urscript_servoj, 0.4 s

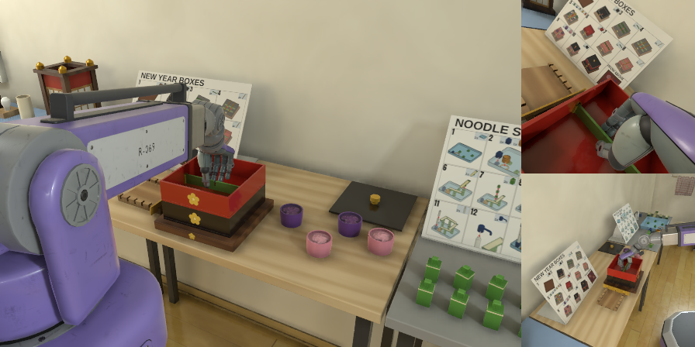R joints -14 77 66 9 -43 -6, 655 194 107, -7 8 -99, 95 30 -4, 16, tips 15 32 122, 20 63 123, 6 62 123, -12 59 119, -29 62 108. Torso joints 691. Base. Camera -148 -381 619, 79 42 -45, 47 -88 0
servoj([-0.2454, 1.3471, 0.066, 0.1606, -0.7486, -0.1049])
rq_move(212)
set_thumb([0.015, 0.032, 0.122])
set_index([0.020, 0.063, 0.123])
set_middle([0.006, 0.062, 0.123])
set_ring([-0.012, 0.059, 0.119])
set_little([-0.029, 0.062, 0.108])
set_torso([0.691])
set_base([0.000, 0.000, 0.0000])

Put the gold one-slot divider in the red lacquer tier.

servoj([-0.2456, 1.3632, 0.064, 0.1577, -0.7642, -0.1009])
rq_move(217)
set_index([0.021, 0.062, 0.123])
set_middle([0.005, 0.062, 0.123])
set_ring([-0.013, 0.062, 0.119])
set_little([-0.027, 0.064, 0.108])
